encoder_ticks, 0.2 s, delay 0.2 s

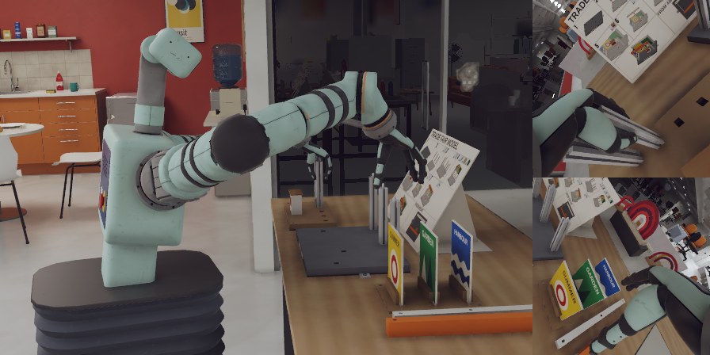R joints 101 105 -74 111 121 -76 41, 479 -366 1135, 0 0 -100, 98 20 0, 81, tips 13 -10 103, 18 89 104, 3 90 105. L joints 57 65 -22 65 99 -82 11, 628 450 980, 0 0 -100, -97 25 0, 15, tips 13 -26 104, 18 -54 105, 3 -54 105. Torso joints 226. Base. Camera -128 -1536 1413, 28 94 -20, 96 -29 -3
3192,3245,1210,3309,3430,1185,2520,81,13,-10,103,18,89,104,3,90,105,2691,2789,1793,2790,3177,1111,2174,15,13,-26,104,18,-54,105,3,-54,105,226,0,0,2048

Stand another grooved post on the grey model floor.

3192,3245,1210,3309,3430,1186,2519,81,13,-10,103,18,89,104,3,90,105,2701,2792,1791,2792,3181,1100,2184,0,14,-36,101,18,-49,104,4,-49,104,226,0,0,2048
